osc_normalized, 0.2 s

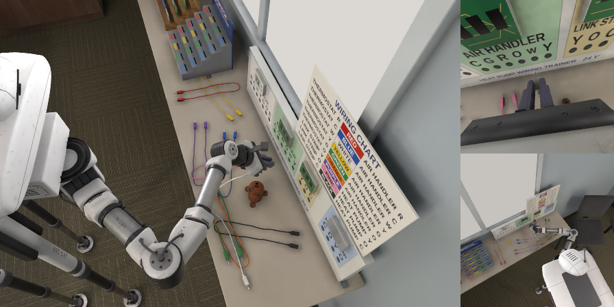R 811 75 888, 71 15 -69, 21 -98 0, 11. Base. Camera 609 -462 1850, 6 52 -85, 99 -12 0

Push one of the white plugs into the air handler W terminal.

[0.072, 0.015, -0.064, 0.000, 0.000, 0.000, 1.00, 0.000, 0.000, 0.000]
